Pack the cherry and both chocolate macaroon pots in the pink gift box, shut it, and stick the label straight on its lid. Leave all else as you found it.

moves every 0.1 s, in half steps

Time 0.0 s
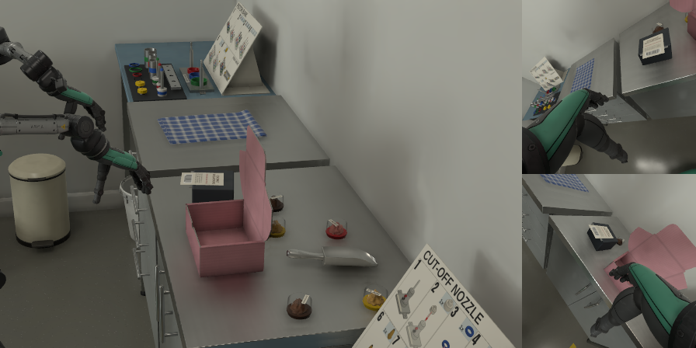C526 R427708659500600500580500560096t515488623i521606624m504606625r487607622l472604602e350641585 L390701737500600501420501440096t515512623i521394624m504394625r487393622l472396602e319662790

hold
B501500497
B505499490
B510498479
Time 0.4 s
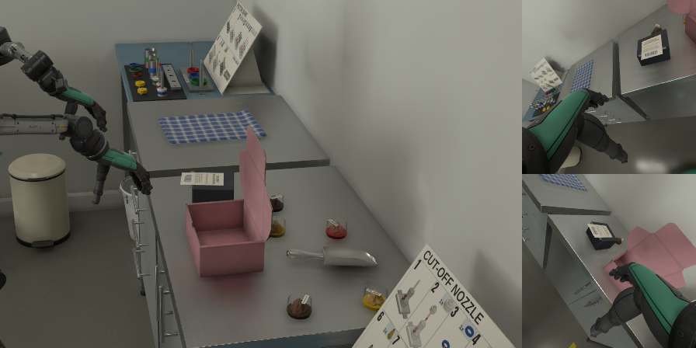C526 R427708657500600500581500558096t515488623i521606624m504606625r487607622l472604602e349641585 L391701736500600501419501441096t515512623i521394624m504394625r487393622l472396602e320662790

B515497468
B519496458
B524495448
B528494439
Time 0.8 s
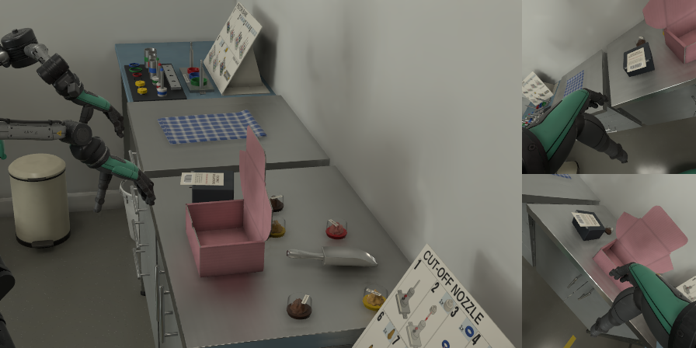C526 R431708644500600500588500548096t515488623i521606624m504606625r487607622l472604602e345641583 L405701727500600501413501451096t515512623i521394624m504394625r487393622l472396602e339662789

B531493432
B534491426
B537490421
B538490416
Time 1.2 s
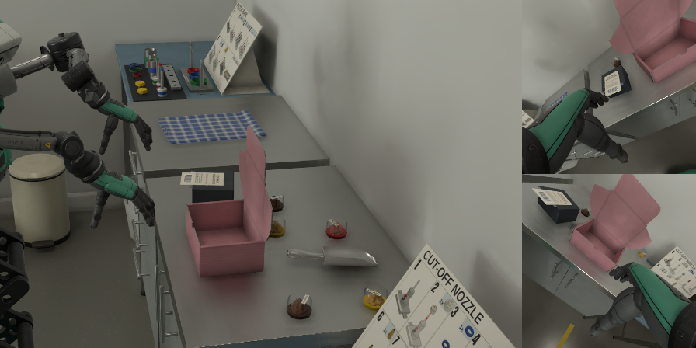C526 R433708622500600500596500528096t515488623i521606624m504606625r487607622l472604602e337641580 L426701708500600501404501471096t515512623i521394624m504394625r487393622l472396602e373662783

B539490414
B539490413
B539490414
B538491416
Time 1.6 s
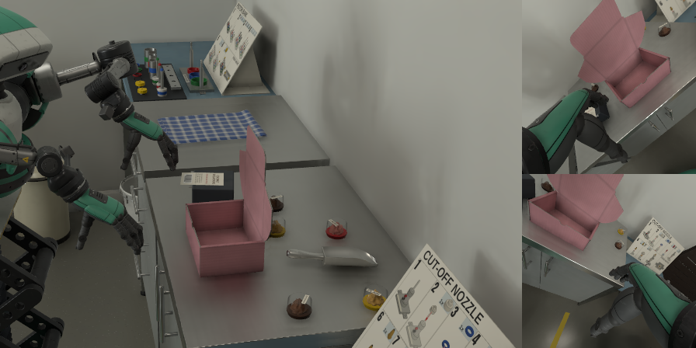C526 R430708596500600500600500504096t515488623i521606624m504606625r487607622l472604602e326641578 L443701682500600501400500495096t515512623i521394624m504394625r487393622l472396602e410662768

B537491420
B535492424
B532492430
B528493438
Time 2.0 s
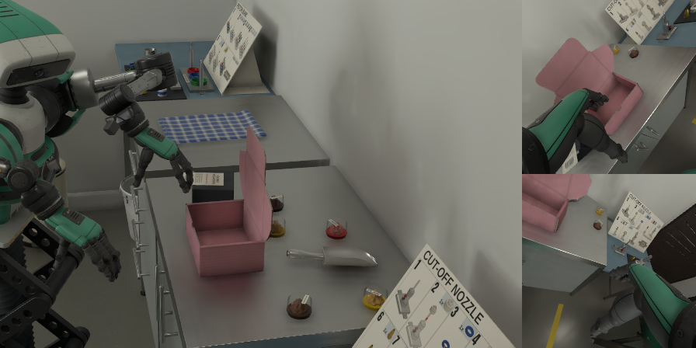C526 R422708575500600500599500483096t515488623i521606624m504606625r487607622l472604602e316641580 L453701656500600501401500516096t515512623i521394624m504394625r487393622l472396602e439662746

B524494447
B520496456
B516497466
B511498476
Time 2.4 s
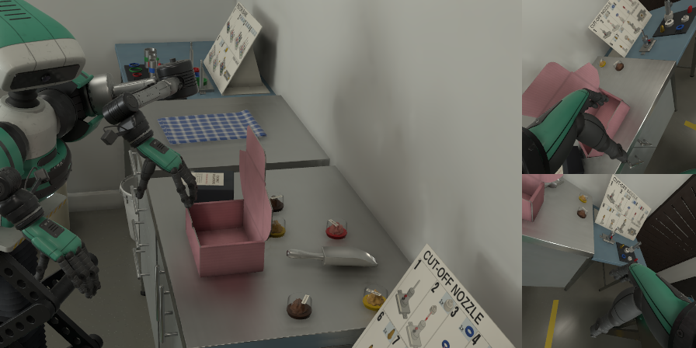C526 R416708564500600500596500472096t515488623i521606624m504606625r487607622l472604602e311641581 L456701641501600501404500527096t515512623i521394624m504394625r487393622l472396602e454662731

B506499487
R498498501 L498498501
hold
hold
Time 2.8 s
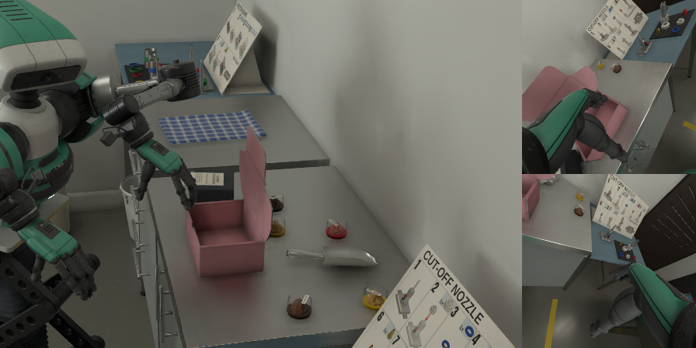C526 R415708563500600500596500471096t515488623i521606624m504606625r487607622l472604602e310641582 L456701639501600500404501529096t515512623i521394624m504394625r487393622l472396602e457662728

hold
hold
L507494520t500497501i500503501m500503500r500503500l500502501
L514486546t500492501i500508501m500509500r500509500l500506503
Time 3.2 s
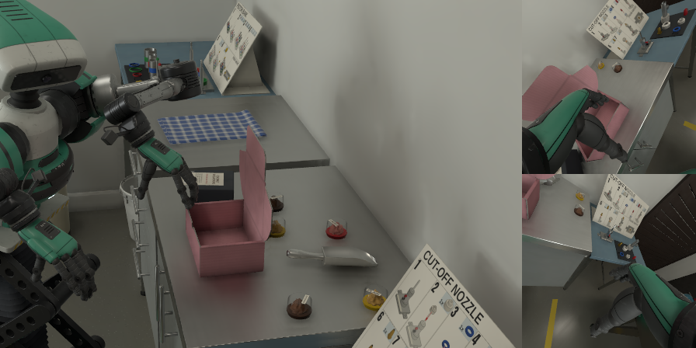C526 R415708563500600500596500471096t515488623i521606624m504606625r487607622l472604602e310641582 L457700641501600501404501529096t515511623i521396625m504395625r488395622l472397603e457662729

L522478579t500488501i500511501m500512500r500512500l500508504
L530474600t500494500i500506500m500511500r500510500
L535470611500502500500t500496500i500504500m500505500r500505500l500504502e482504619
L537470612t500497500m500501500r500502500l500503501e471504621
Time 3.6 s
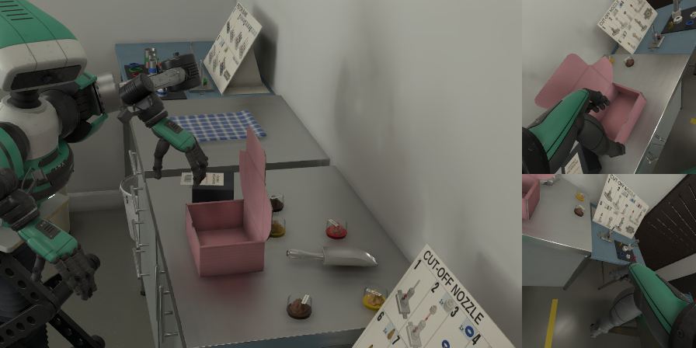C526 R415708563500600500596500471096t515488623i521606624m504606625r487607622l472604602e310641582 L463695661501600500404501529081t515502624i521405625m504407625r488406622l472404607e455663748

L539468610t500492501i500505500m500501500r500501500
L540470608502500499500t500499500i500499500
L544472607500500498500t500495500i500502500m500502500
L549472606t500502500i500500499m500501500l501502501
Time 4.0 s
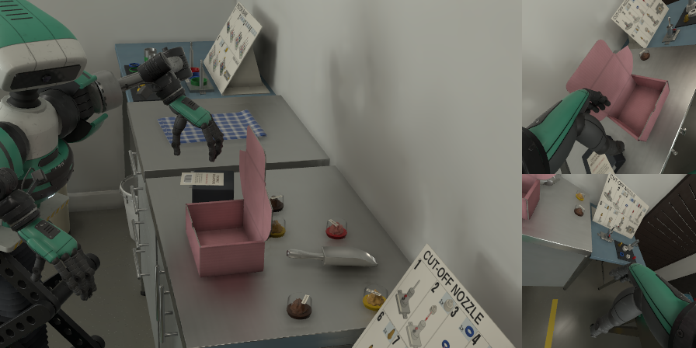C526 R415708563500600500596500471096t515488623i521606624m504606625r487607622l472604602e310641582 L471689683502600500404502530074t515496625i521407626m504408625r488407622l472406607e446666771

L557474604500498500500i500501500
L565476598m500499500
L580482585500498498500e460514548
L593488567499498498500l500499500e474508531
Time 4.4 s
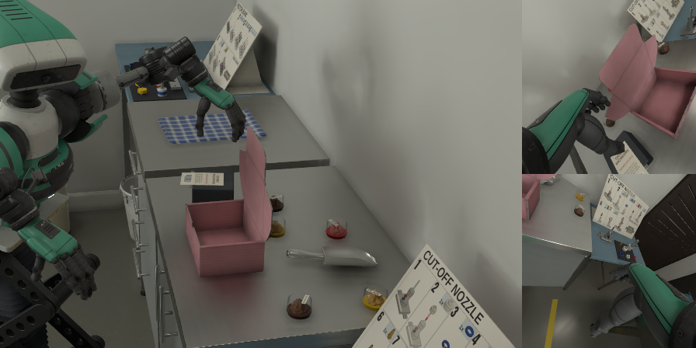C526 R415708563500600500596500471096t515488623i521606624m504606625r487607622l472604602e310641582 L485685702502600499404502529076t515499625i521407626m504407625r488407622l473408608e436670784

L607500544499500496500
L614510521499502496500l500498500
L616522497499504496500
L614528480497506495500
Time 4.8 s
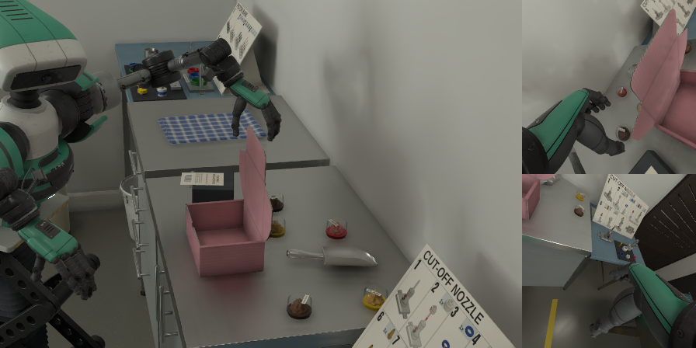C526 R415708563500600500596500471096t515488623i521606624m504606625r487607622l472604602e310641582 L508687706504600498405504530076t515499625i521407626m504407625r488407622l473407608e438671782

L612534469498510493500e543506451
L610538462498512493500e542504446
L604542459498512493500
L601548456498512493500
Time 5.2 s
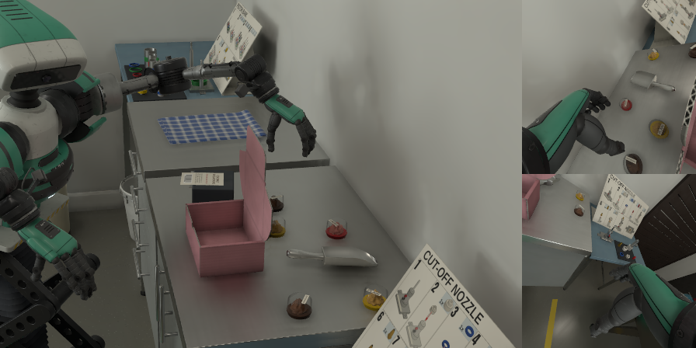C526 R415708563500600500596500471096t515488623i521606624m504606625r487607622l472604602e310641582 L530695700506600496408507538076t515499625i521407626m504407625r488407622l473408608e447673772

L599554454499512494500
L598560451499512494500
L590568452498514493500
L582576456498514493500
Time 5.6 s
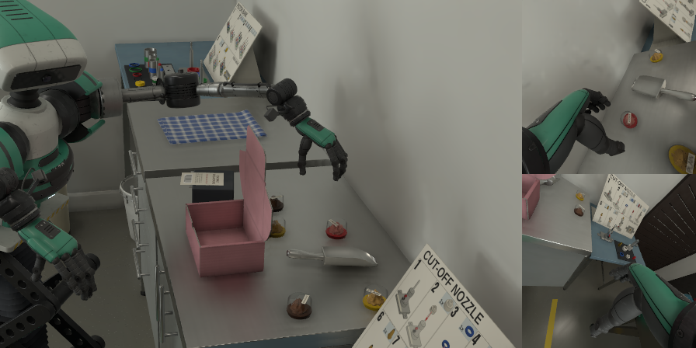C526 R415708563500600500596500471096t515488623i521606624m504606625r487607622l472604602e310641582 L549707692509599495412510546076t515499625i521407626m504407625r488407622l473408608e455677756

L571588461498512493500
L555594468497508495500
L534586477499506496500
L516566485
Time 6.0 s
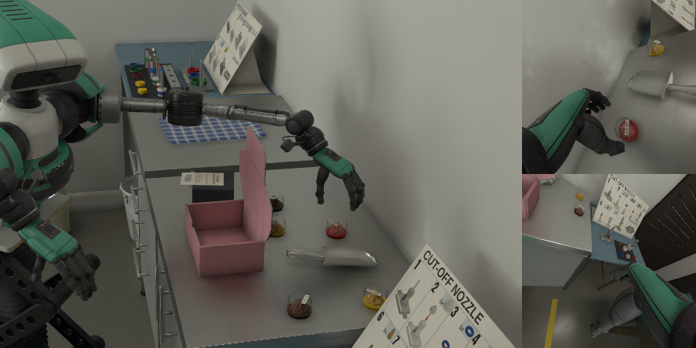C526 R415708563500600500596500471096t515488623i521606624m504606625r487607622l472604602e310641582 L559725687511599494415513552076t515499625i521407626m504407625r488407622l473408608e458684741

L504538491
hold
hold
hold
hold
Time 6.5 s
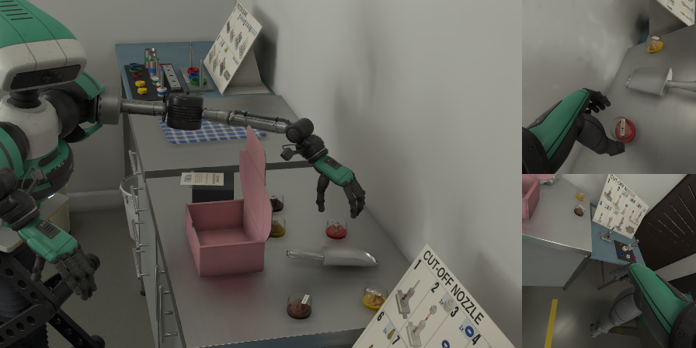C526 R415708563500600500596500471096t515488623i521606624m504606625r487607622l472604602e310641582 L559728686512599494415513552076t515499625i521407626m504407625r488407622l473408608e458686739

hold
L500512500t500499500i500502500m500503500r500503500l499503501e500498502
L502526500t500494500i500508500m500508500r500508500l499509501
L501538502t500490500i500511500m500512500r500512500l500512501
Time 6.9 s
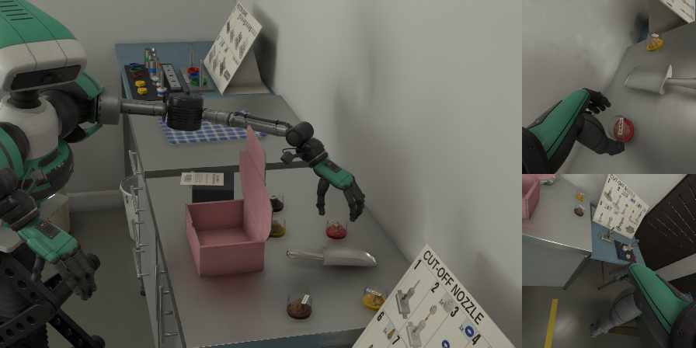C526 R415708563500600500596500471096t515488623i521606624m504606625r487607622l472604602e310641582 L560731686512599494415513551069t515496625i521412626m504412625r488412622l472415610e458687739

L502542500t500490500i500511500m500512500r500512500l500509500
L500540500t500491500i500510500m500506500r500506500l500502499
L498536500t500492500i500505500m500505500r500505500l500502500
L500520500t500498500i500504500m500504500r500503500
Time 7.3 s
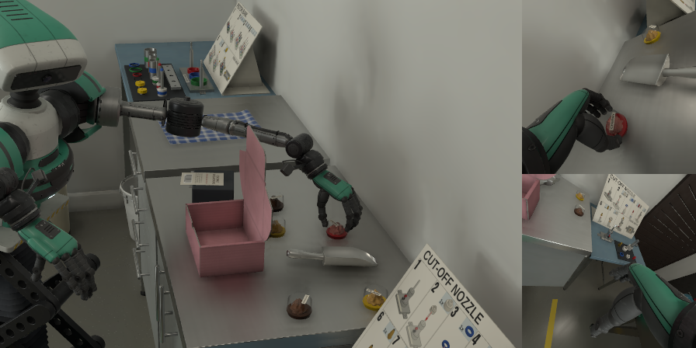C526 R415708563500600500596500471096t515488623i521606624m504606625r487607622l472604602e310641582 L560739686512599494415513552049t515486625i521422626m504422625r488421622l473421609e458690738

Lt500502500i500501500m500501500r500505500l500503500
L500502500t500497499i500504499r500505500l500504500
Lt500492499i500505499
Lm500501499
Lt500491499i500506499m500504499r500503500l500503500
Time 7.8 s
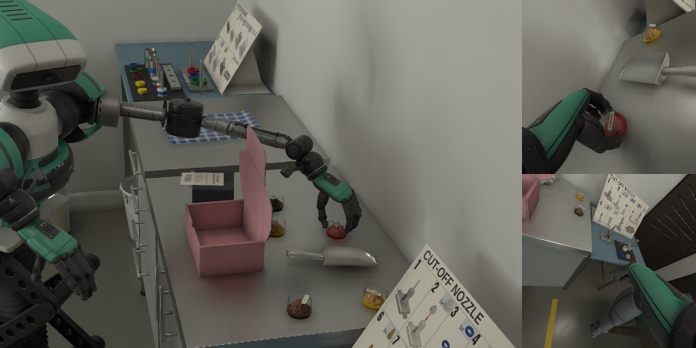C526 R415708563500600500596500471096t515488623i521606624m504606625r487607622l472604602e310641582 L560739686512599494415513552048t515486624i521423625m504422625r488428622l473426609e458691737

hold
Lt501492499
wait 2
L489482510498504500500
L475464521498506500500
